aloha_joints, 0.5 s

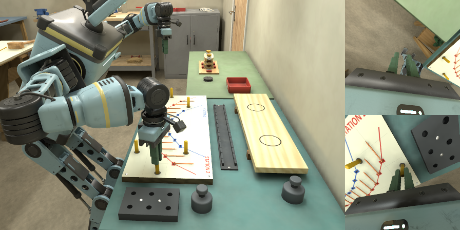R joints 140 83 -107 115 -86 92 -131, 418 -443 914, 0 0 -100, -30 -95 0, 11. L joints 139 81 -83 126 108 -108 68, 362 378 1023, -1 0 -100, 34 -94 0, 21. Torso joints 365. Base. Camera 531 -1129 1406, -8 89 -45, 100 8 -2
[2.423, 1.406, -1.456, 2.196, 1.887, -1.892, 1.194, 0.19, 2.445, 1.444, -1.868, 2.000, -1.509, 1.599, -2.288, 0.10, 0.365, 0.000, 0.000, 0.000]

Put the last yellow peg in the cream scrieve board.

[2.423, 1.406, -1.456, 2.196, 1.887, -1.892, 1.194, 0.19, 2.416, 1.445, -1.879, 2.003, -1.528, 1.567, -2.287, 0.27, 0.365, 0.000, 0.000, 0.000]
